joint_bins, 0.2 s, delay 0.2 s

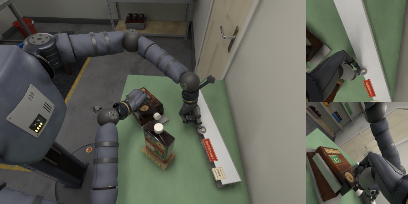R joints 58 12 -82 115 14 -54 30, 421 188 137, 45 31 -84, 22 87 44, 0, tips 21 44 81, 17 47 124, 6 44 75, -10 40 66, -22 39 60. L joints 80 32 -90 74 -93 67 -17, 664 117 84, 44 -68 -59, 30 -51 81, 0, tips 15 -41 124, 17 -54 125, 6 -44 73, -10 -40 65, -21 -40 59. Torso joints 690. Camera 508 -240 726, -7 59 -80, 100 8 -3

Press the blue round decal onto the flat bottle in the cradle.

128 128 128 128 128 128 128 0 128 128 128 128 128 128 128 128 128 128 128 128 128 128 128 129 128 128 129 128 129 128 0 128 128 128 128 128 128 128 128 127 128 128 127 128 127 128 128
